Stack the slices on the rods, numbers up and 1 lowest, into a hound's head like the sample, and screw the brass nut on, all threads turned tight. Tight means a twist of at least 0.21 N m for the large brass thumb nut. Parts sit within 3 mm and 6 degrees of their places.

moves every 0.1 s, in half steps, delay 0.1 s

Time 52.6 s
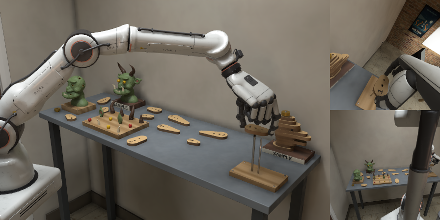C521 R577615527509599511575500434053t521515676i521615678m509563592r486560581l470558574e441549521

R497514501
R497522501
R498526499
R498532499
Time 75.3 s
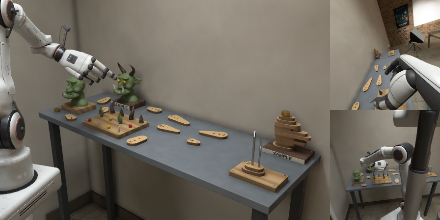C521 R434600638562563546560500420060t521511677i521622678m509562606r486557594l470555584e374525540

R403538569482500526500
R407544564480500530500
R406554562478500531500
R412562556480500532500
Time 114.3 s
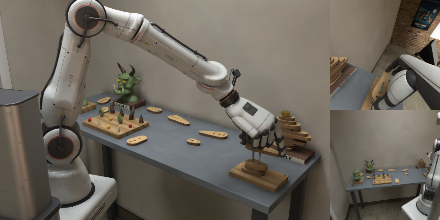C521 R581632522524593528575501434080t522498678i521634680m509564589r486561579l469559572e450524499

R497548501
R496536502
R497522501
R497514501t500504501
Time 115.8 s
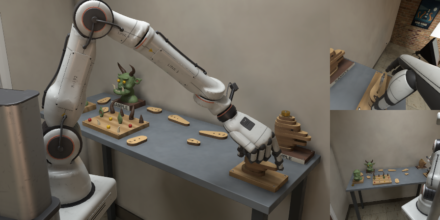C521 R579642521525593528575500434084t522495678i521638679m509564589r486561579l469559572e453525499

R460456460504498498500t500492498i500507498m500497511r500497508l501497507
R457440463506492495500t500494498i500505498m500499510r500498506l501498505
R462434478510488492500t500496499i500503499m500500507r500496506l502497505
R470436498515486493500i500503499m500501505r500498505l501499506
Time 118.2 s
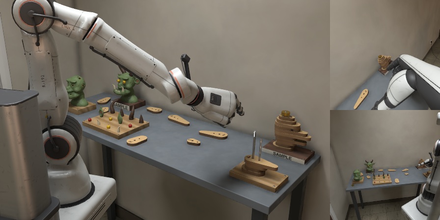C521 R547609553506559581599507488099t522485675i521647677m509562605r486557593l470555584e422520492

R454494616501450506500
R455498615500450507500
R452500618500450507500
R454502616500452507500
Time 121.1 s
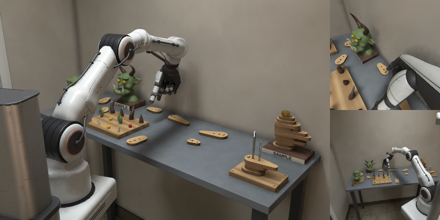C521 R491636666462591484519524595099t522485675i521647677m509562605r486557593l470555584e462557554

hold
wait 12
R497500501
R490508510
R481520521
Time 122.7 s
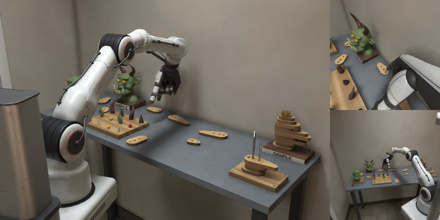C521 R491637667462591484519524595099t522485675i521647677m509562605r486557593l470555584e462558555

R476536527500502500500
R478544528
R485544519
R493532507
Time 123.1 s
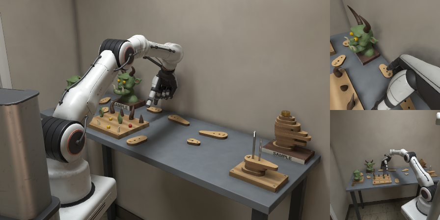C521 R487645672462591484520525595099t522485675i521647677m509562605r486557593l470555584e462562558

R497520501503500499500
R498514499
R498510499
R498506499
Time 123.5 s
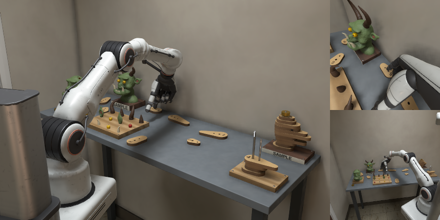C521 R486650673462591485520524595098t522485675i521647677m509562605r486557593l470555584e462564560

R499504497
hold
Ri500502499
hold
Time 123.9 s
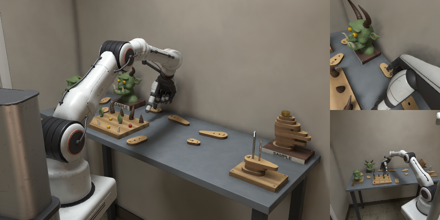C521 R486651673462591486520523595098t522485675i522647677m509562605r486557593l470555584e462564560

hold
Ri500504499
Ri499504499
Ri499504498
hold
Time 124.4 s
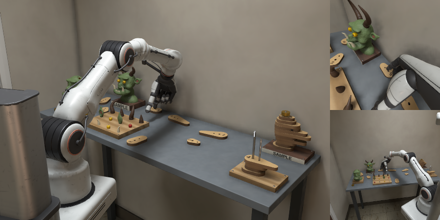C521 R486651673462591486520523595099t522485675i522648676m509562605r486557593l470555584e462563559

hold
R500502490
R500502483i499505498
R500502476i499505498
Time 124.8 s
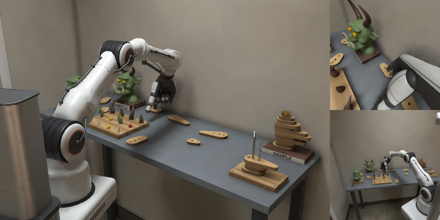C521 R486651673462591486520523595098t522485675i522646677m509562605r486557593l470555584e461563559

R500502476i499505498
R502502477
R503502475
R503502475i499501499
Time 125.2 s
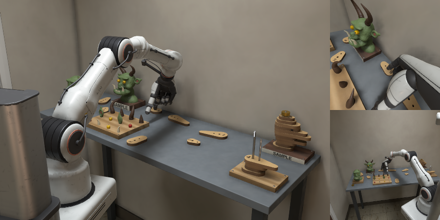C521 R486651668462592486520523595100t522485675i522650676m509562605r486557593l470555584e461558556

R502500477
R500500476
R500502476i499503499
R502500477
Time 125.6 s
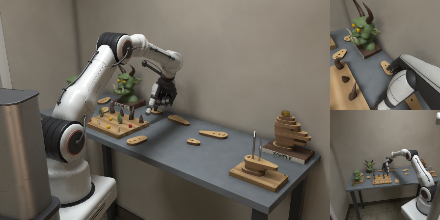C521 R487651664462591486520523595098t522485675i521647677m509562605r486557593l470555584e461555553

R502502477
R502500477
R502500477i500498500
R502500477i500497501
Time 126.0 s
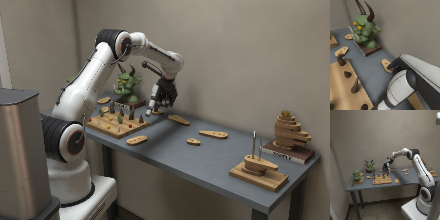C521 R487651660462591486520523595101t522485675i521652675m509562605r486557593l470555584e460552551

R502500477i500496501
R502500477
R502500477i499496502
R500500478i499496502
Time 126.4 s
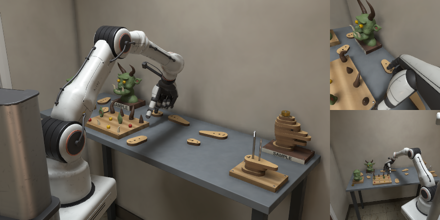C521 R488651655462592486520523595100t522485675i522651675m509562605r486557593l470555584e460549548

R500500478
R500500478i499495502
R500502478
R500502478
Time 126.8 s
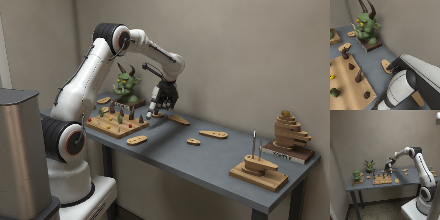C521 R488651651462591486520523595099t522485675i522648677m509562605r486557593l470555584e460547545

R502502477i499498501
R500500476
R500500476
R500500478
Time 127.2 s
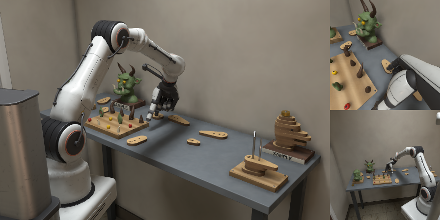C521 R488651647462592486520523595098t522485675i521646677m509562605r486557593l470555584e459544543

R501502481i500501500
R499502487
Ri499501500
hold
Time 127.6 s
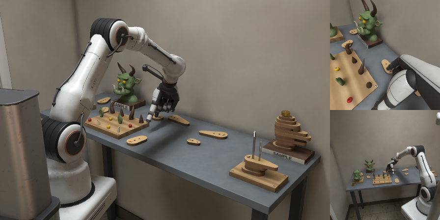C521 R488651644462592486520523595099t522484675i522648676m509562605r486557593l470555584e459543541

R499500497
R499498497
R499488497
R499474497
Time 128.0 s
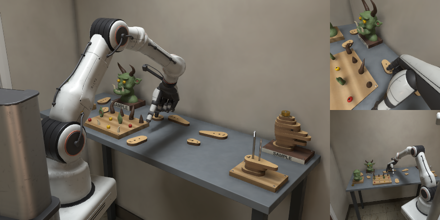C521 R488650644462591486520523595098t522484675i521647677m509562605r486557593l470555584e459543541

R498458496
R496450495i501502499
R494446488
R491450484501500503500
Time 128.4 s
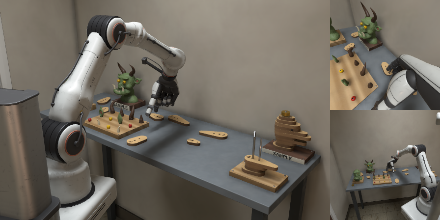C521 R488642643462591485520523595097t522485675i521644678m509562605r486557593l470555584e457541539

R494460484502498508500
R496474488502498511500
R498486492
hold
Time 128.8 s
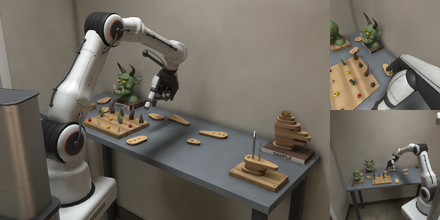C521 R487634640457589486518523596096t522484675i522642678m509562605r486557593l470555584e456538535

hold
hold
hold
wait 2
R498488492504498512500t500506502i500501500
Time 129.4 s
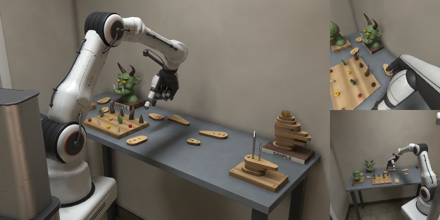C521 R486634640457589486518523596096t522485675i522642678m509562605r486557593l470555584e456538535

R497478483506496526500t500511501i500496500
R499472477510496538500t500515501i500491500
R497470473510494548500t499511500i499489500
R494468469508492555500t499510500i499490500
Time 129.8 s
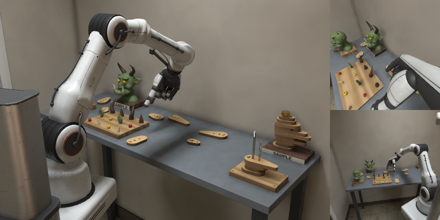C521 R485629637440579489510521597078t522499677i522634679m509562605r486557593l470555584e463541535

R492460465508486555500t500503500i500498500
R482444456509468540500
R476430447510454521500
R486432449510448510500t500504500i500496500m500500499r500500499
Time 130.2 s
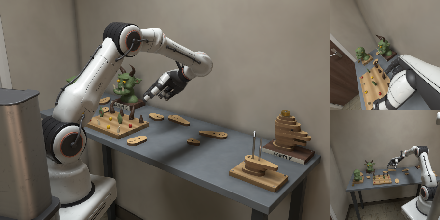C521 R481618628421558481487515598071t521504677i521630679m509562605r486557593l470555584e470547537

R505448457511448505500t500501500i500500499m500500501r500500501
R528480488513456499500t500502500i500497500m500500501r500500501l500500501
R539504515514464490500t500504500i500497500m500500499r500501500l501500500
R534512521519470476500t500501500i500498500m500500499
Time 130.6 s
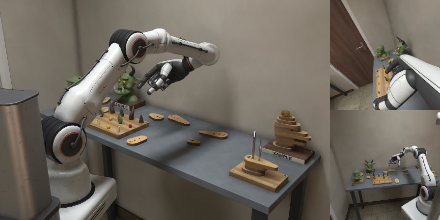C521 R483610621430561463458506591068t522505677i522628678m509562606r486557594l470555584e474554542

R521508515527476465500t500502500i500497500r500500499
R516504509534480458500t500498500i500501500m500500501r500500501
R514504507535484456500
R513506509535486456500
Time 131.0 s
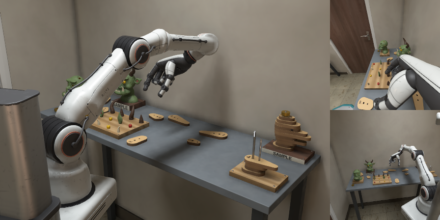C521 R491614625457584467442502581065t522507677i522625678m509562605r486557594l470555584e472553544

R513506509538488456500
R518510510538488459500
R519512511534490465500
R523514513520494478500
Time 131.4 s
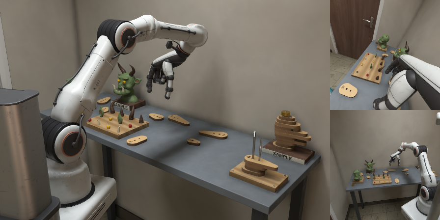C521 R496616628485598487435500576067t521506677i522626678m509562606r486557594l470555584e464543537

R523512513
R516508509
hold
hold
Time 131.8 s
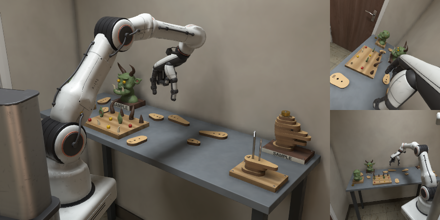C521 R501620632495600495433500574067t521506677i522626678m509562606r486557594l470555584e464542536

hold
R498498499
B508504500
B522510500
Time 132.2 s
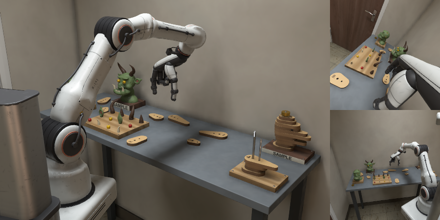C521 R501619632495600495433500575067t521506677i522626678m509562606r486557594l470555584e463541536

R498500503500500500500 B536517500
B545522500
B546522500
B541520500
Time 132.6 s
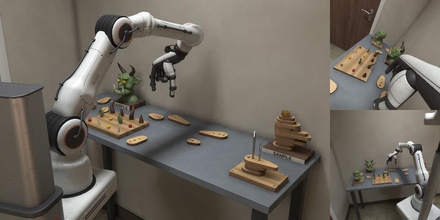C521 R499619647495600496433499575067t521506677i522626678m509562606r486557594l470555584e462541551

B531515500
R499496494 B516508500
hold
hold
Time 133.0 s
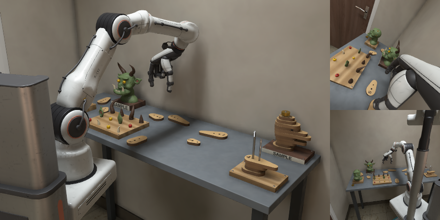C521 R497620663495600495433500574067t521506677i522626678m509562606r486557594l470555584e459541566

hold
hold
hold
hold
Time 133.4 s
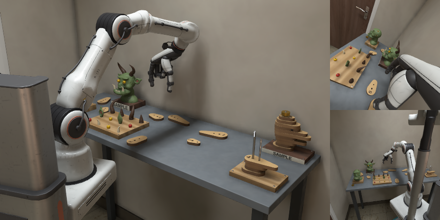C521 R497619662495600495433500575067t521506677i522626678m509562606r486557594l470555584e460542566

hold
R499500497
R498508499e502510501
R498522499e502526501
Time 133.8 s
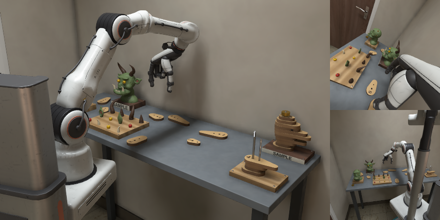C521 R497620662495600496433500575067t521506677i522626678m509562606r486557594l470555584e460542566

R498538499e502540501
R499548497e502544501
R499548497e502542501
R499544497e502542501
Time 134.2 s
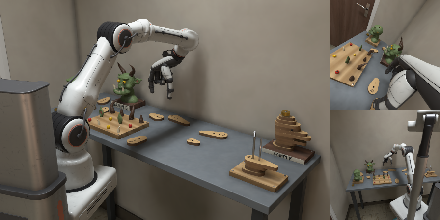C521 R497630662495600495433500575067t521506677i522626678m509562606r486557594l470555584e460551566

R498538499e500542500
R498538499e500542500
R498536499e500542500
R499540497e502542501
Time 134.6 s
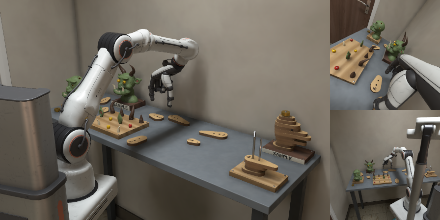C521 R497639662495600496433500575067t521506677i522626678m509562606r486557594l470555584e460560566

R499538497e500542500
R498526499e500540500
R498510499e500526500
hold
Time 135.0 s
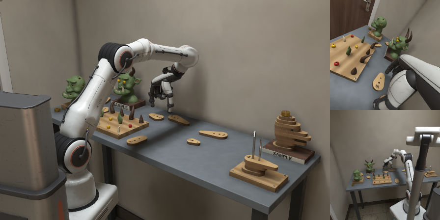C521 R497646662495600496433500575067t521506677i522626678m509562606r486557594l470555584e460568566

hold
hold
hold
R489508509
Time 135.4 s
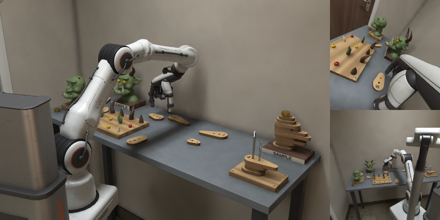C521 R497645662495600496433500575067t521506677i522626678m509562606r486557594l470555584e460568566

R477520518502500501500
R472532522502502501500
R476536520
R484534513
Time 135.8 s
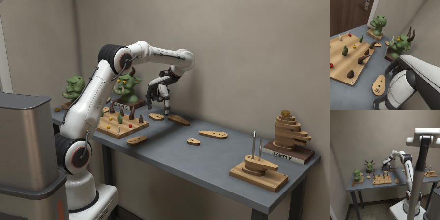C521 R493651666494600496434499575067t521506677i522626678m509562606r486557594l470555584e459568567

R491528506
R496520499
R498512499
R498508499
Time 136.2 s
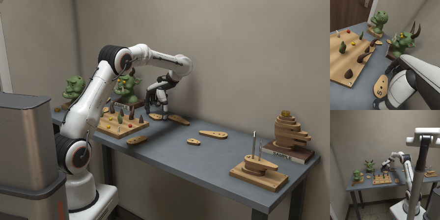C521 R491657668494600496434499575067t521506677i522626678m509562606r486557594l470555584e459569569

R498506499
hold
R501502498t500501500
hold
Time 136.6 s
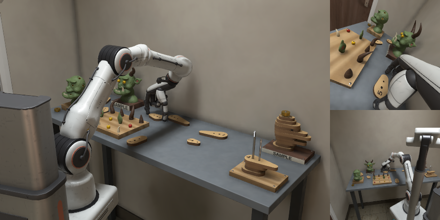C521 R491657668495600496434499575067t522506677i522626678m509562606r486557594l470555584e459569569

hold
Rt500502500i500498500
R499500497t500508500i500492500
Rt500511500i500489500
Rt500512500i500489500
Rt500511500i500489500
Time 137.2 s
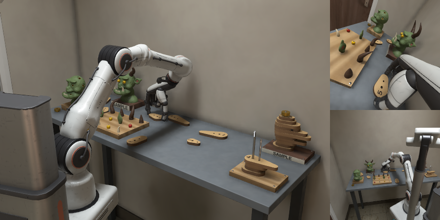C521 R491657668495600496434499575057t522512677i521618678m509562606r486557594l470555584e459569569

Rt500501500i500498500m500500499r500500499
Rt500505500i501495500m500500496r500500496l500501497
Rm500499495l501500496
R499498497t500507500i500494500m500500495r500500496l501500496
R499484497m500500495r500500496l501501496
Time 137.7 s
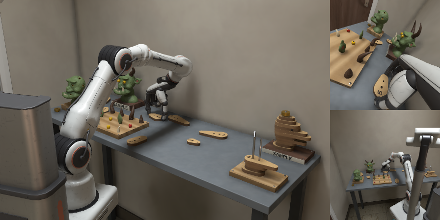C521 R491657668494600496434499575055t522512677i522617678m509561601r486557590l470556581e459569569

R499468497
R503450495499502502500m500500496r499501496l500501497
R506442487497506505500m500500496r499501496l500501497
R518440466492516512500
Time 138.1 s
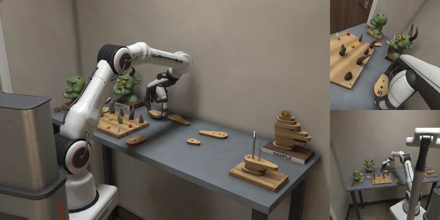C521 R491651667494600496435499576055t521513677i521617678m509562596r486557586l470557577e458568568

R533442445484526520500m500501497r500501497l500501498
R547454425480532530500
R552470414479538534500
R553480410481542538500m500501499r499502499
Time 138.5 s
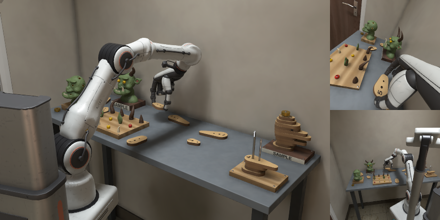C521 R498638654475596488452499588056t521513677i521617678m509563592r486558582l469558574e463566561

R549484412484542537500
R549486412487542537500
R547484411491544535500
R546484405493548527500
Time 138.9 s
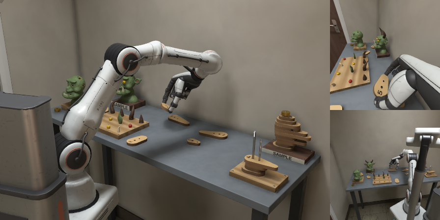C521 R506635637449586490479499598056t521513677i521617678m509564591r485560582l469558574e467565553

R544484401497552518500
R541480402499554509500
R538480402499556502500
R536480403498556499500
